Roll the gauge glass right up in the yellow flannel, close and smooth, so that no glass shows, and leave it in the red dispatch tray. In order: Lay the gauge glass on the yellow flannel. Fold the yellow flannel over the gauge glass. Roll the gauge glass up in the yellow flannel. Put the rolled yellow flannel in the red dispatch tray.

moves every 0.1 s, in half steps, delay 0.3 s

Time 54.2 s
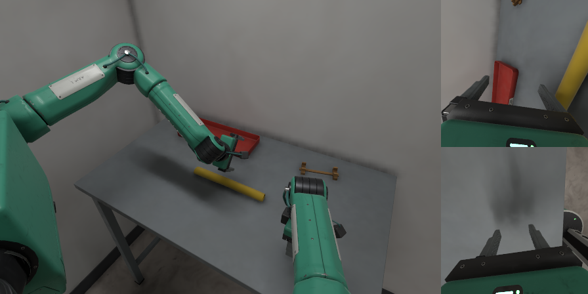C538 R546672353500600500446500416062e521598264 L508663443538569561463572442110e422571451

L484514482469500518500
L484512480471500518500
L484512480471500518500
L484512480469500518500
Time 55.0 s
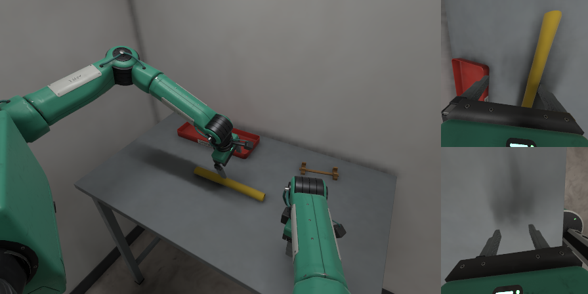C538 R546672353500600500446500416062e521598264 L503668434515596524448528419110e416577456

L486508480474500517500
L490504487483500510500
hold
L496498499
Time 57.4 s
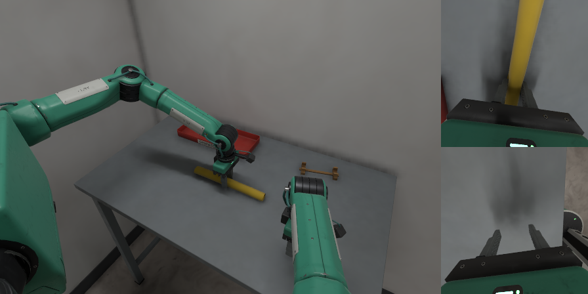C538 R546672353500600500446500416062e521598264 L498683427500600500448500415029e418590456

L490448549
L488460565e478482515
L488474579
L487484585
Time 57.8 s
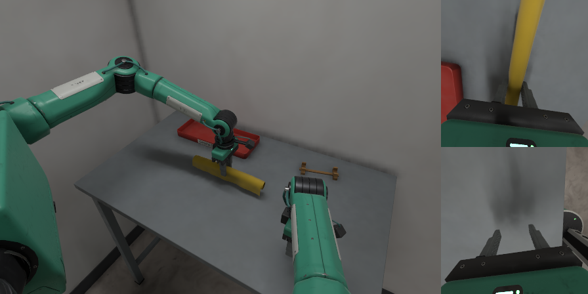C538 R546672353500600500446500416062e521598264 L497671433500600500447500415029e413583460

L485492589
L485496589502500500500
L487498589
L487498589
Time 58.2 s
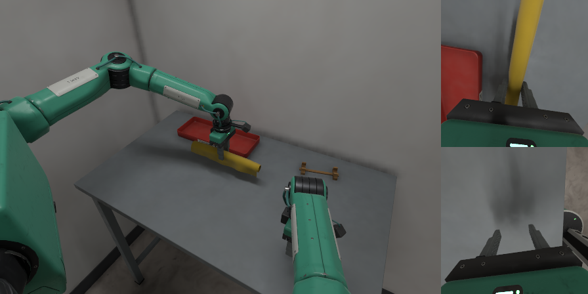C538 R546672353500600500446500416062e521598264 L495667452500600500448500415029e407582464

L487498587
L487496587
L487496587
L485498587
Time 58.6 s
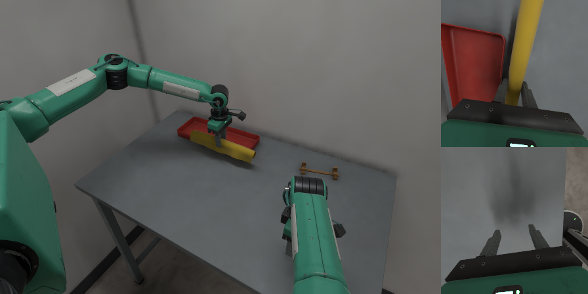C538 R546672353500600500446500416062e521598264 L492667471499600500447500415029e403585466

L485502583
L488504579
L489510573
L490512565
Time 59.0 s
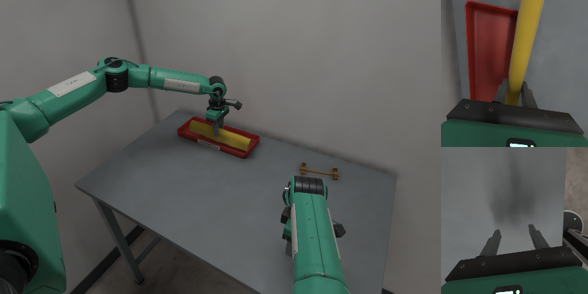C538 R546672353500600500446500416062e521598264 L490667488499600500447500415029e402587467

L491508537
L494500511
hold
hold
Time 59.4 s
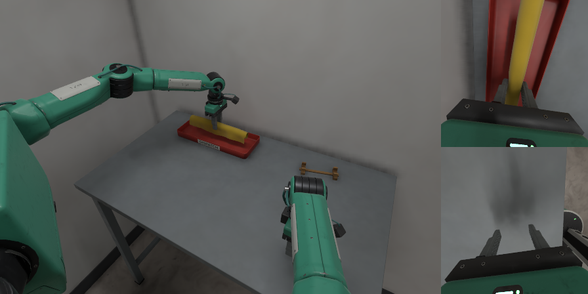C538 R546672353500600500446500416062e521598264 L488670504500600500448500415029e405593465

L499496496
hold
L499496496
L499496496
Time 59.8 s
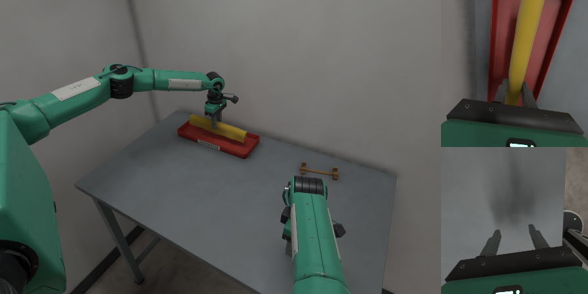C538 R545672353500600500446500416062e521598264 L488670504500600501447500415029e405593465

L499496496
hold
hold
hold
hold
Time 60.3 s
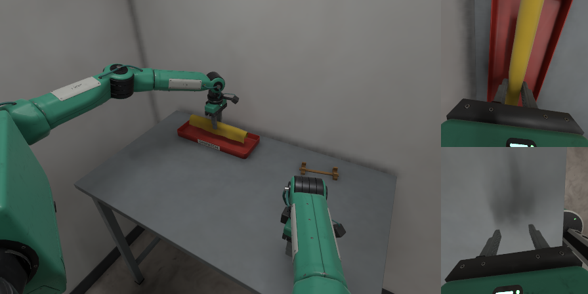C538 R546672353500600500446500416062e521598264 L488670503500600501447500415029e405592465

hold
L498518498
L498540498498500500500
L497548496
L493538493
L488528484e498508498
L483520476
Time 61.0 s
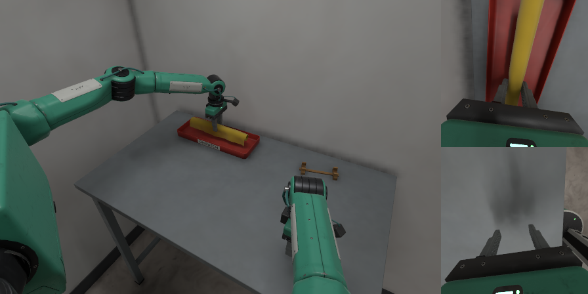C538 R546672353500600500446500416062e521598264 L488676503499600500447499415029e407597464

L482516471
L482514471
L486506482
hold
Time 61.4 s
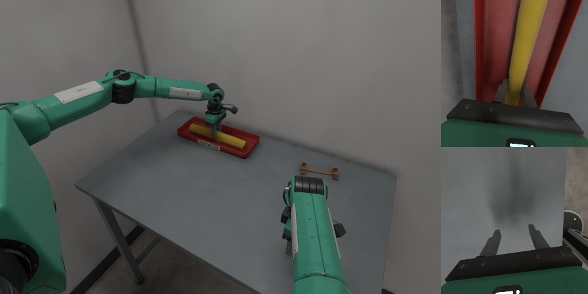C538 R546672353500600500446500416062e521597264 L487682501500600500447500415029e405597465

hold
L498496498
hold
hold
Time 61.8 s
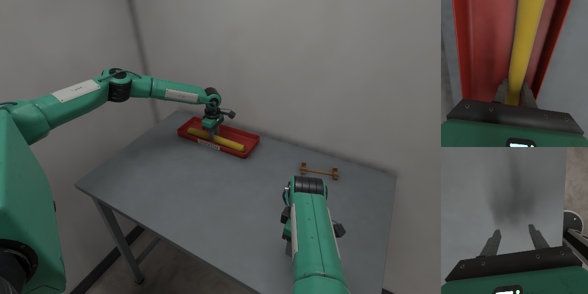C538 R546672353500600500446500416062e521598264 L484684497500600500447499415029e401597467

hold
L496496499
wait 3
L498498500500500498517
hold
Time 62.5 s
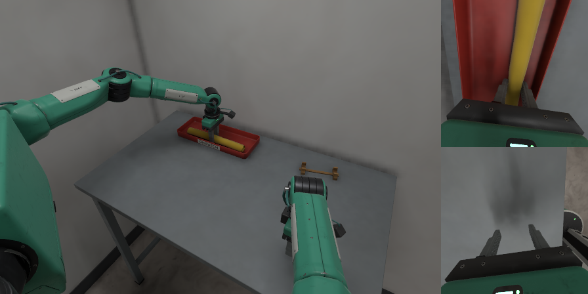C538 R545672353500600500446500416062e521598264 L484684497500600500447499415029e401596467

L496498498500500500500
hold
L498482498
L498452498
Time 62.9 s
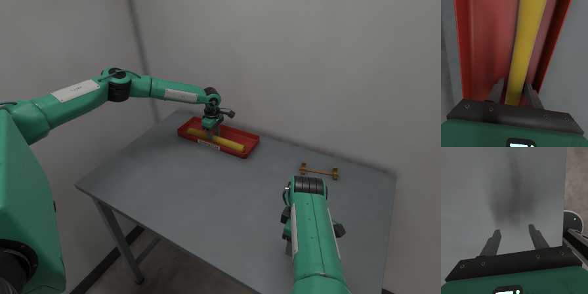C538 R545672353500600500446500416062e521598264 L484684497500600500447500415046e401596467

L493430491
L484424480
L476426465
L468426452
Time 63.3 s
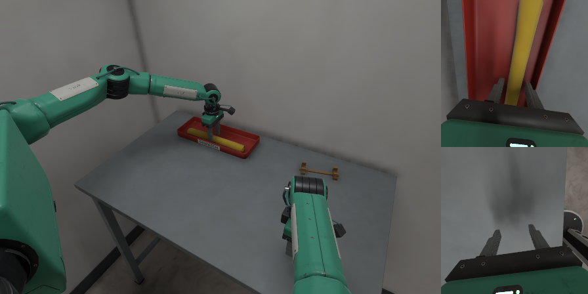C538 R546672353500600500446500416062e521598264 L484676497500600500447500415046e398592469

L461426443
L456428434
L463444445e465464508
L480472471
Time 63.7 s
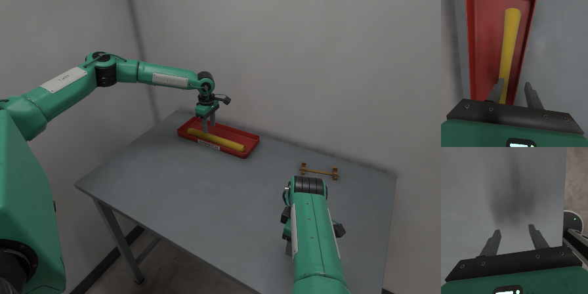C538 R546672353500600500446500416062e521598264 L478660487500600500447500415046e388581473

hold
hold
hold
hold
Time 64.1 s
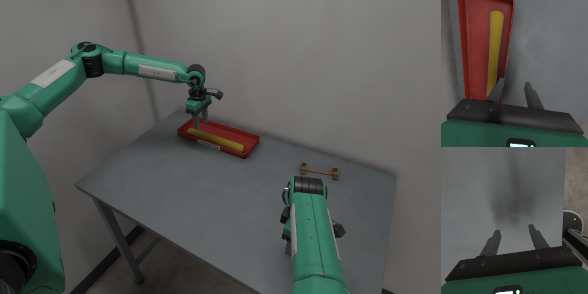C538 R545672353500600500446500416062e521598264 L473653480500600500447500415046e382576474

hold
hold
hold
hold
